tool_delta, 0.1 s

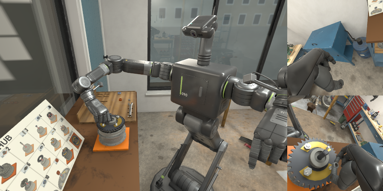R -211 476 669, 0 100 0, 83 0 -56, 5, tips 17 32 106, 18 60 108, 7 45 63, -10 43 56, -22 42 50. L 289 316 296, -1 100 0, 74 0 68, 33, tips 15 -14 124, 15 -80 125, 6 -43 74, -10 -40 66, -21 -39 60. Base. Camera 617, 0 43 90, 100 0 0

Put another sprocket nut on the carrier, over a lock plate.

R500499501500500500495t501504497i501493496m500500500r500499500l501500500 L500500500500500500499t499500500m500500500r500500500l500500500 B500500500
